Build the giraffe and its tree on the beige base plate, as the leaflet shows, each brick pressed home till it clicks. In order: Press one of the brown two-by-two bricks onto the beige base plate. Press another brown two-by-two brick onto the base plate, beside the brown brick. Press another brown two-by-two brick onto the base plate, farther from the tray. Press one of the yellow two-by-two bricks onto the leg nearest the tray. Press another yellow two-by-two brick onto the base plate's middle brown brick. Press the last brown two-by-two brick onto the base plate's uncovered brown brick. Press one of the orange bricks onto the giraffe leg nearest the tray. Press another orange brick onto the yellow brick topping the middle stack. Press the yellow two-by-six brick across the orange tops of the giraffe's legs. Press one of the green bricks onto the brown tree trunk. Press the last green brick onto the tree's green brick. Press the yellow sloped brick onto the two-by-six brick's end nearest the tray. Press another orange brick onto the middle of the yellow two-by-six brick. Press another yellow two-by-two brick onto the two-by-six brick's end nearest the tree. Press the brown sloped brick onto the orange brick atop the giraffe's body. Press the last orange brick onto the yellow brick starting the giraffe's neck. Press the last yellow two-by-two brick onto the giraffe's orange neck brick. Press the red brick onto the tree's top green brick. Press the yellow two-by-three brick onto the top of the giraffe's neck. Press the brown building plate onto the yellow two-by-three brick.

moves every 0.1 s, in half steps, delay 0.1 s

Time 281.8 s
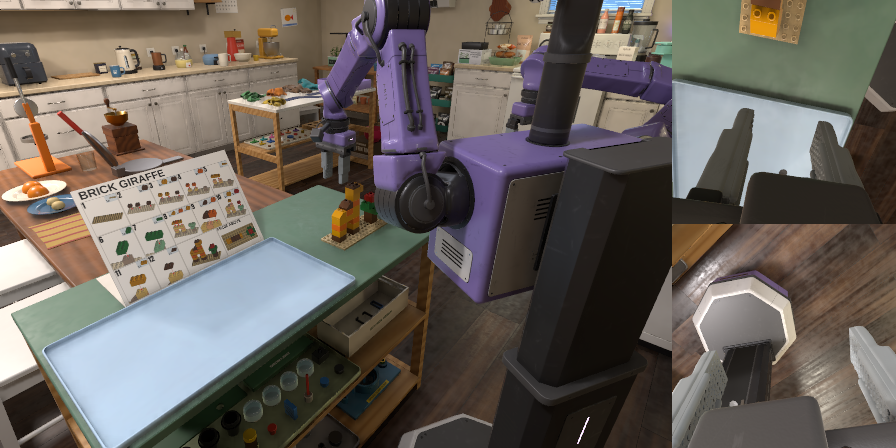C528 R625586512500600500594500534094e702544482 L497598497498600503576504435044e523502427

hold
hold
hold
hold
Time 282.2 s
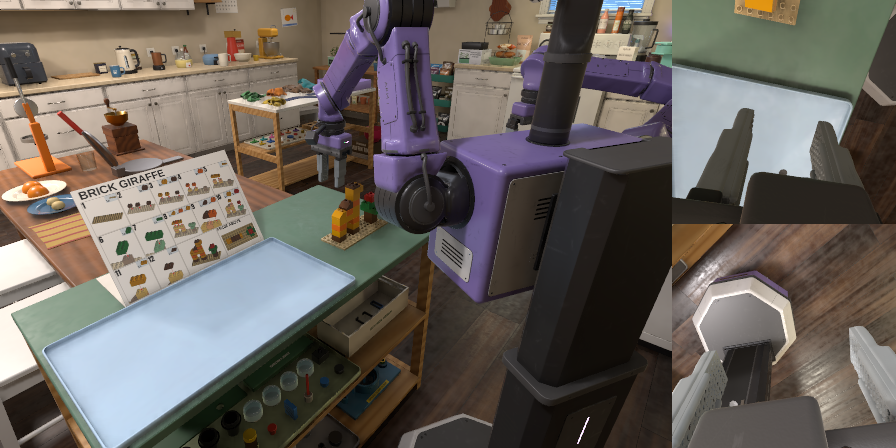C528 R625586512500600500594500534094e702544482 L495598493498600503576503435044e523501424

hold
hold
hold
hold
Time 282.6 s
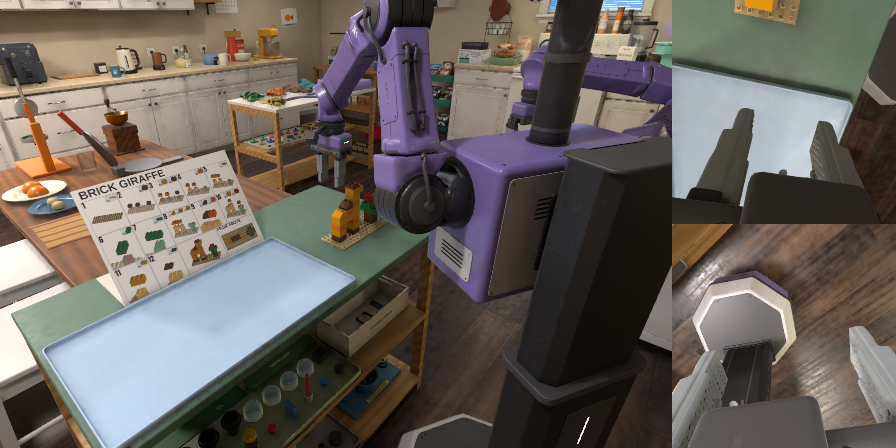C528 R625586512500600500594500534094e702544482 L495598493498600502576503435044e524501424

hold
hold
hold
hold
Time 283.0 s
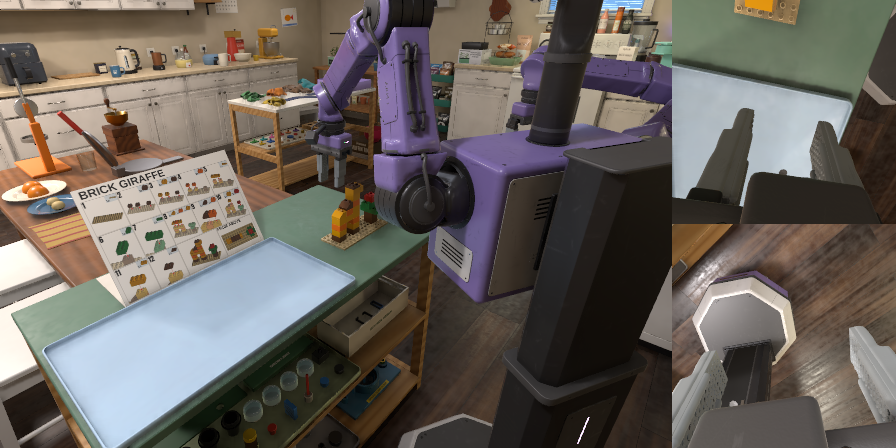C528 R625586512500600500594500534094e702544482 L495598493498600502576503435044e524501424

done
